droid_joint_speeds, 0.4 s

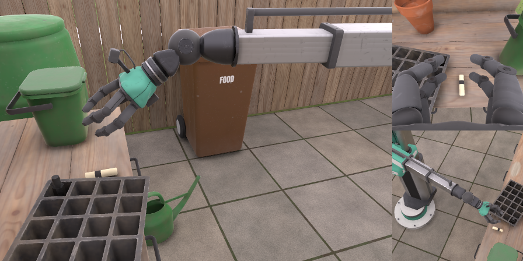R joints -76 178 175 20 -36 66, 248 1013 166, 0 83 -56, 100 0 0, 43, tips 18 -30 146, 18 29 147, -18 29 147, -18 -29 147. Torso joints 832. Camera -356 969 471, 82 -25 -51, -29 -96 0

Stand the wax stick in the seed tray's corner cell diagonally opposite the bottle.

[0.00, 0.000, 0.000, 0.00, 0.00, 0.00, 0.66, 0.000, 0.000, 0.000, 0.000, 0.000, 0.000, 0.000, 0.000, 0.000, 0.000, 0.000, 0.000, -0.100]
